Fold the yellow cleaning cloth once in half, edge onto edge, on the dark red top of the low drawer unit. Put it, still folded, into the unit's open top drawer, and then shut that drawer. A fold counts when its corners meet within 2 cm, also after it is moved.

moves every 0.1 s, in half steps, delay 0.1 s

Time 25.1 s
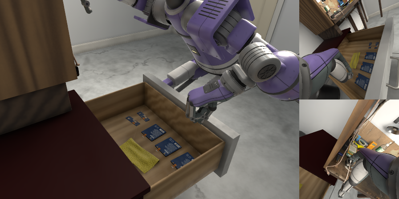C536 R440538405500600500418500443096t515488623i521606624m504606625r487607622e433521482 L533601371498600499599502490000t515462622i517446623m506456572r490459564e617587394

L598500546501528496500m500500501e526512582
L596502548501528496500e537482587
L594508548501528496500e544458595
L577530536501522496500e539452592
L554556522500514494500e519474575
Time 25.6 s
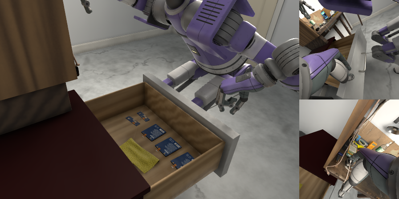C536 R440538405500600500418500443096t515488623i521606624m504606625r487607622e433521482 L558601385498600500593502464006t515468624i516438625m506456574r490459566e625588419

L531572511500508494500e503500554
L511572503500504497500
L501558499
L499542499
L499522499
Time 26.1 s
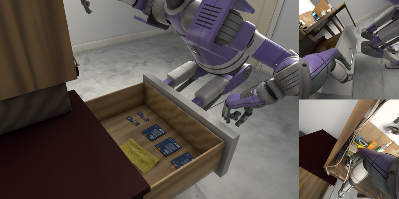C536 R440538405500600500418500443096t515488623i521606624m504606625r487607622e433521482 L565617388500600500590501457006t515468624i516438625m506456574r490459566e626588432

hold
hold
hold
L490500493500498500500
L477500486500496500500
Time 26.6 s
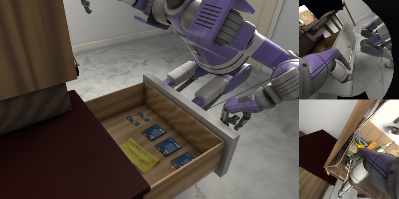C536 R440538405500600500418500443096t515488623i521606624m504606625r487607622e433521482 L565621387500600500591500458006t515468624i516438625m506456574r490459566e625589432

L470500482500494500500
L466500480500494500500
L463500478500492500500
L459500476500490500500
L446500472500488500500
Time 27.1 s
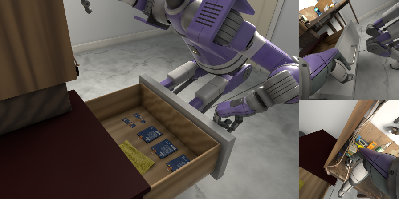C536 R440538405500600500418500443096t515488623i521606624m504606625r487607622e433521482 L556621382500600500593500463006t515468624i516438625m506456574r490460566e624590424

L436500468500488500500
L429500464500486500500r500500501
L428498465500486500500
L429498466500486500500
L431500465499486501500
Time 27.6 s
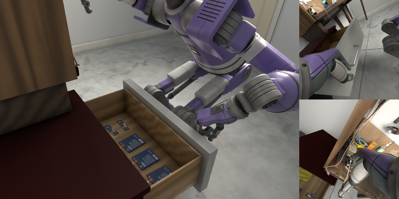C536 R440538405500600500418500443096t515488623i521606624m504606625r487607622e433521482 L539621373500600501597500475006t515468624i516438625m506456574r490460566e620592406

L430500462499484501500
L430500462500484500500
L432500461500484500500
L432500461500484500500r500499501
L432500461500484500500
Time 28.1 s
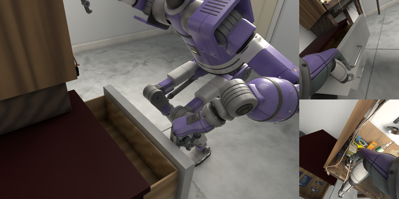C536 R440538405500600500418500443096t515488623i521606624m504606625r487607622e433521482 L520621363500600501599500490006t515468624i516438625m506456574r490460566e611588387

L432500461500484500500e457468435
L432500461499484501500
L435500464499486501500
L446498469500488500500
L462498476500492500500
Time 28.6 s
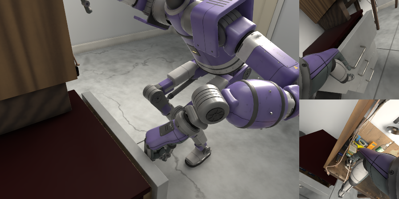C536 R440538405500600500418500443096t515488623i521606624m504606625r487607622e433521482 L503621353500600500600500503006t515468624i516438625m506456574r490460566e599577368

L472500480499494501500
L477500483
L480502489500498500500
L483500489r500500499
L487500493
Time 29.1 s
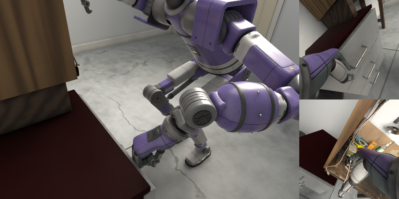C536 R440538405500600500418500443096t515488623i521606624m504606625r487607622e433521482 L495621348500600500600500509006t515468624i516438625m506456574r490460565e592575363

hold
L494500494501500499500r500499502
Lr500499503
L499498496t499503500i499497500
L509496503t499509500i499491500r500498504
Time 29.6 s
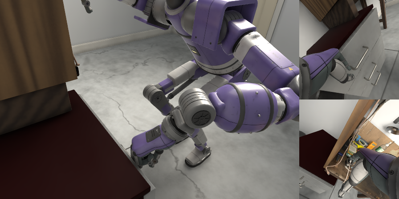C536 R441538405500600500418500443096t515488623i521606624m504606625r487607622e433521482 L494621347498600499600502510006t515468624i516438625m506457574r490462563e592576363

L523492511t500514500i500486500
L535486524t500516500i500483500r499497504e533478513
L544480532503502497500t501517500i500483500r500499501e537512528
L544464527t500515500i499485500r500500499
L541444518i500491500
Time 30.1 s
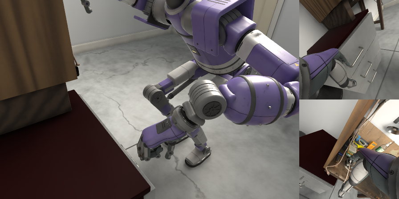C536 R440538405500600500418500443096t515488623i521606624m504606625r487607622e433521482 L502617352500600500600500509039t515490625i515416625m506456574r490459567e598574366

L533432513
L528426508
L520438506
L513454504
L506474500
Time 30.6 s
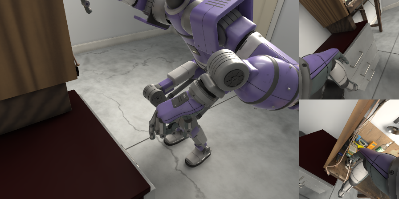C536 R440538405500600500418500443096t515488623i521606624m504606625r487607622e433521482 L509601355500600500600500509049t515497624i515410625m506456574r490460566e602577370

L503490500
hold
hold
hold
hold
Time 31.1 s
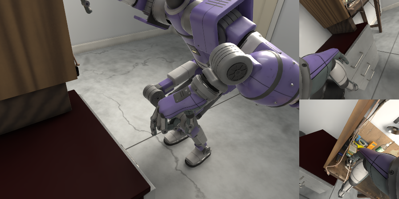C536 R440538405500600500418500443096t515488623i521606624m504606625r487607622e433521482 L510598355500600500600500509049t515497624i515410625m506456574r490460566e602577370

hold
hold
hold
hold
hold
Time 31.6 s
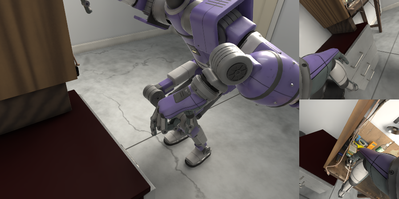C536 R440538405500600500418500443096t515488623i521606624m504606625r487607622e433521482 L510598355500600500600500509049t515497624i515410625m506456574r490460566e601577370

done
